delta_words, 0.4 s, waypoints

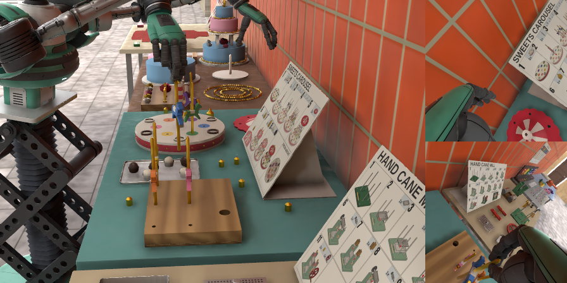R -86 271 1106, 0 100 -1, 39 0 -92, 1, tips 15 42 122, 21 59 125, 6 57 125, -10 40 66, -22 39 60. L 141 314 1693, -1 100 0, -92 -1 39, 96, tips 15 12 123, 21 -106 124, 4 -106 125, -13 -107 122, -28 -104 102. Base. Camera 573, 0 37 93, 100 1 0

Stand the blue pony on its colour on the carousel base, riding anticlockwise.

R right 45 down 7 away 149 ccw 29 close 1t500503499i500497499m500499499r500500500l500500499 L up 1 tipaway 0 B500500500
